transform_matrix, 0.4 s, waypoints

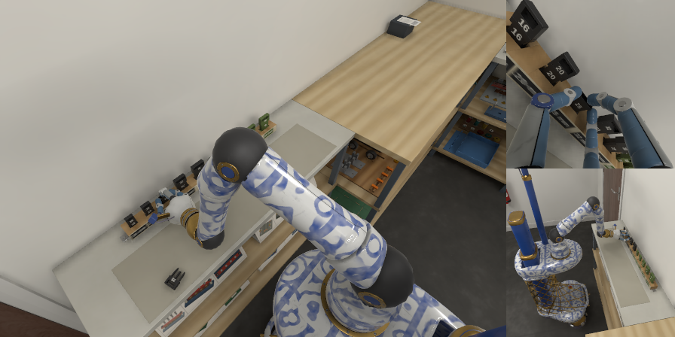R 658 127 69, 97 -2 -25, 11 -86 49, 21, tips 0 -24 148, 2 1 143, -23 16 148. Base. Camera 101 283 793, 45 -45 -77, -73 -69 -2
matrix: 0.225 0.113 0.968 0.658 0.504 -0.864 -0.016 0.127 0.834 0.491 -0.251 0.069; gripper: 0.021; thumb: 0.000 -0.024 0.148; index: 0.002 0.001 0.143; middle: -0.023 0.016 0.148
base: 0.000 0.000 0.000

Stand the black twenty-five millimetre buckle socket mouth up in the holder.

matrix: 0.226 0.112 0.968 0.659 0.503 -0.864 -0.018 0.128 0.834 0.491 -0.251 0.066; gripper: 0.006; thumb: 0.000 -0.019 0.146; middle: -0.020 0.010 0.146
